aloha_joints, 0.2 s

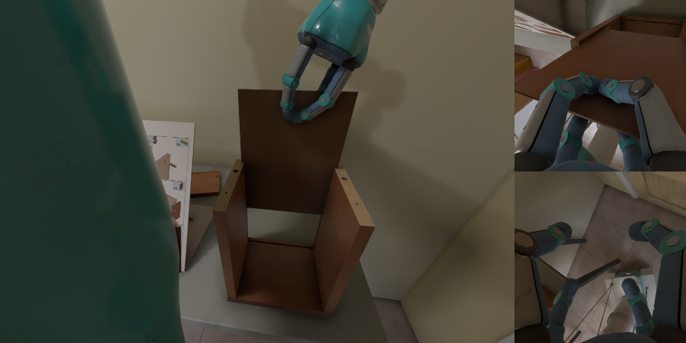R joints 73 84 -68 127 73 -56 -137, 468 -266 337, 52 24 -82, -74 -35 -57, 70, tips 0 -42 123, 42 0 124, 0 42 123, -42 0 123. L joints 93 66 -90 120 114 -95 -105, 312 271 309, -35 23 -91, 94 12 -33, 0, tips 0 7 121, 8 0 122, 0 -7 122, -7 0 122. Torso joints 580. Base. Head 57 32. Camera 125 75 376, 46 71 -53, 84 -54 0
[1.629, 1.145, -1.564, 2.100, 1.983, -1.654, -1.839, 0.00, 0.000, 0.007, 0.121, 0.008, 0.000, 0.122, 0.000, -0.007, 0.122, -0.007, 0.000, 0.122, 1.272, 1.458, -1.195, 2.222, 1.279, -0.978, -2.394, 0.56, 0.000, -0.042, 0.123, 0.042, 0.000, 0.124, 0.000, 0.042, 0.123, -0.042, 0.000, 0.123, 0.580, 0.000, 0.000, 0.000, 0.997, 0.558]

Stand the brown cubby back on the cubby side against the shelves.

[1.594, 1.120, -1.616, 2.100, 1.923, -1.592, -1.836, 0.00, -0.001, -0.018, 0.100, -0.024, -0.010, 0.093, -0.002, 0.025, 0.095, 0.024, -0.008, 0.097, 1.273, 1.458, -1.195, 2.223, 1.279, -0.978, -2.394, 0.56, 0.000, -0.042, 0.123, 0.042, 0.000, 0.123, 0.000, 0.042, 0.123, -0.042, 0.000, 0.123, 0.580, 0.000, 0.000, 0.000, 0.997, 0.559]
